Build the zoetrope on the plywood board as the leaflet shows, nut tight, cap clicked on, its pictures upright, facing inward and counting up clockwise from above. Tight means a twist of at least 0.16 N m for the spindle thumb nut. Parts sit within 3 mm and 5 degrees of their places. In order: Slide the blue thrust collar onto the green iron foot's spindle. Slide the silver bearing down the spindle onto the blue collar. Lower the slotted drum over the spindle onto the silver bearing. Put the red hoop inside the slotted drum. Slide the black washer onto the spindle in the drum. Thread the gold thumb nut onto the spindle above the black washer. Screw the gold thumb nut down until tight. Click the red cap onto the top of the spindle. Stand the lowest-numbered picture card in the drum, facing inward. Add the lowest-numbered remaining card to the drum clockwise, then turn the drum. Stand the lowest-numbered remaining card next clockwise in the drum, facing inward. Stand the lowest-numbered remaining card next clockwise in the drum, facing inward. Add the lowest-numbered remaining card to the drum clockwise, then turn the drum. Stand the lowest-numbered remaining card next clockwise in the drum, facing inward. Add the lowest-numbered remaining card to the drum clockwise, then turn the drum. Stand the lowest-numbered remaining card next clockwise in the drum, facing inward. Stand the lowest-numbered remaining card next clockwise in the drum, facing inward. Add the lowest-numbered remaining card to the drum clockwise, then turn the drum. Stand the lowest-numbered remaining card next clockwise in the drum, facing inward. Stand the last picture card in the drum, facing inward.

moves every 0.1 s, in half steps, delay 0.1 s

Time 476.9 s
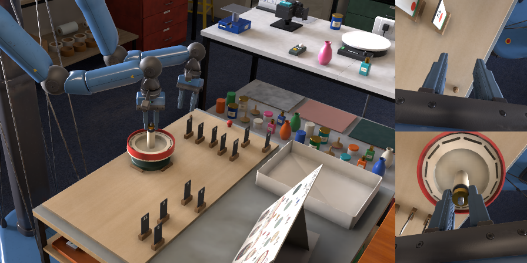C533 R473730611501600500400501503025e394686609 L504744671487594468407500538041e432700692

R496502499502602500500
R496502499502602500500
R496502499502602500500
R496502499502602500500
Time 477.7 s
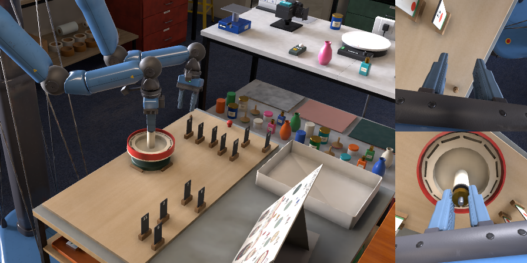C533 R474730610502600499503501600025e394686609 L504744671487594468407500538041e432700692

R496502501504604501500
R496502501504602501500
R496502501502602500500
R496502501502602500500
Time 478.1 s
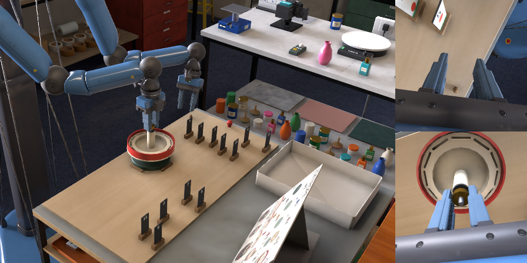C533 R473730610501600499573500568025e394686609 L504744671487594468407500538041e432700692

R496502501502604498500
R496502501502602498500
R497502504502602498500
R497502504502602498500
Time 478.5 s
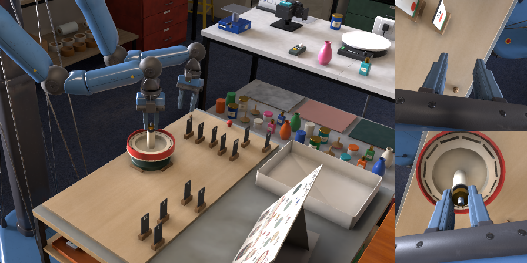C533 R473730610501600499600499496025e394686609 L504744671487594468407500538041e432700692

R498502502502602498500
R498502502502602498500
R498502502502604498500
R498502502502596500500
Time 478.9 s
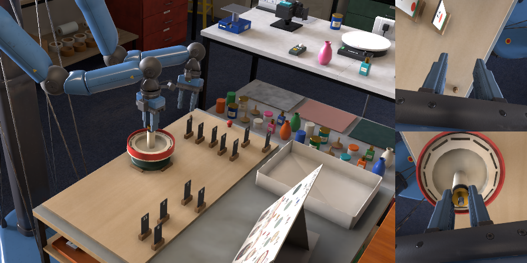C533 R473730610501600500568499427025e394686609 L504744671487594468407500538041e432700692

R500502502502560500500
hold
hold
hold
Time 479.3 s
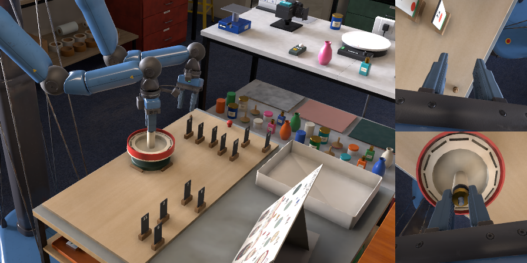C533 R473730610501600500528499404025e394686609 L503744671487594468407500538041e432700692

R500502502500496500510
R500502502500490500508
R500502502500478500500
R500502502500462500500
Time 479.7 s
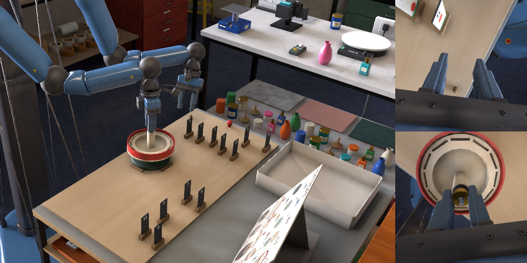C533 R473730610501600499533499406026e394686609 L504744671487594468407500538041e432700692

R500500500500432500500
R500498500500406500500
R498498500500396500500
R498498500498394500500
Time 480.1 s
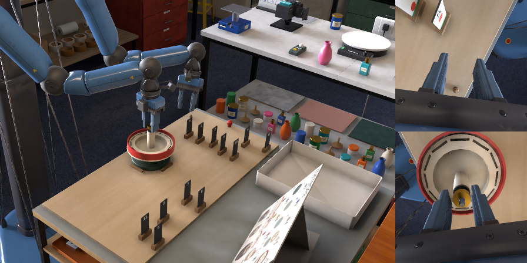C533 R473730611501600500579499439033e394686609 L504744671487594468407500538041e432700692

R500500500498394500500
R500500500498394500500
R500498500498394502500
R500500500498394502500
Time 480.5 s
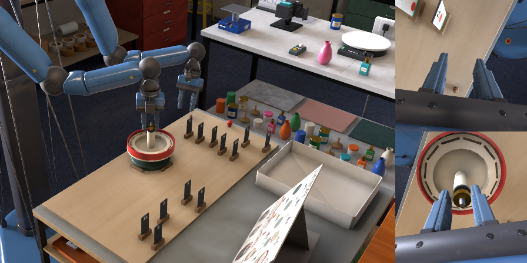C533 R473730610502600500599499516033e393686609 L504744671487594468407500538041e432700692

R500500500500394500500
R500500500500394500500
R500498500498394500500
R500498500498392500500
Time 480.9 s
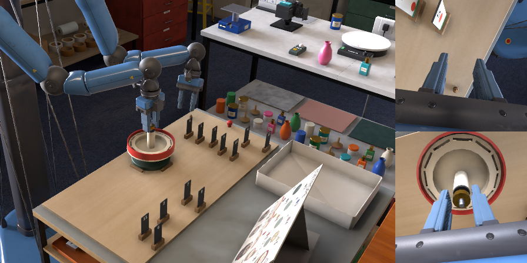C533 R473730610501600500555499583033e394686609 L504744671487594468407500538041e432700692

R498500500498392502500
R500500500498394502500
R500500502500394500500
R500500500500394500500
